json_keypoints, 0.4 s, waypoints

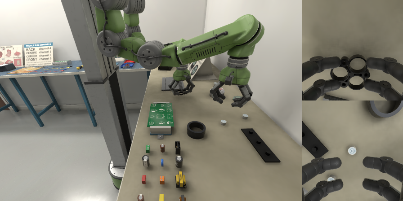R 510 -300 107, 0 0 -100, -83 55 0, 29, tips 18 -23 131, 18 22 131, -18 22 131, -18 -22 131. L 353 -65 29, 0 -1 -100, -96 -29 0, 34, tips 18 26 130, 18 -24 129, -18 -25 130, -18 25 130. Base. Camera 273 -784 413, -12 85 -51, 99 9 -8
{"right": {"points": [509.7, -299.8, 226.7, 530.1, -313.7, 106.7, 489.6, -286.9, 106.6], "thumb": [18.4, -22.5, 130.9], "index": [18.4, 22.1, 131.0], "middle": [-18.4, 22.1, 130.6], "ring": [-18.4, -22.5, 130.8]}, "left": {"points": [353.0, -63.8, 149.0, 327.7, -72.3, 29.0, 379.1, -56.8, 29.1], "thumb": [18.4, 25.6, 129.8], "index": [18.4, -24.1, 129.5], "middle": [-18.4, -24.7, 129.6], "ring": [-18.4, 25.0, 129.8]}, "base": [0.0, 0.0, 0.000]}

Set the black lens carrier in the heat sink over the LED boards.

{"right": {"points": [510.8, -300.2, 226.0, 530.9, -314.0, 106.1, 490.8, -287.5, 106.0], "thumb": [18.4, -22.3, 130.9], "index": [18.4, 22.0, 130.9], "middle": [-18.4, 21.7, 130.5], "ring": [-18.4, -22.8, 130.8]}, "left": {"points": [491.0, -54.9, 194.0, 472.3, -56.7, 73.9, 510.9, -53.6, 74.1], "thumb": [18.4, 22.4, 128.7], "index": [18.4, -18.7, 127.7], "middle": [-18.4, -19.8, 128.0], "ring": [-18.4, 18.6, 127.7]}, "base": [-0.1, 0.0, 0.000]}
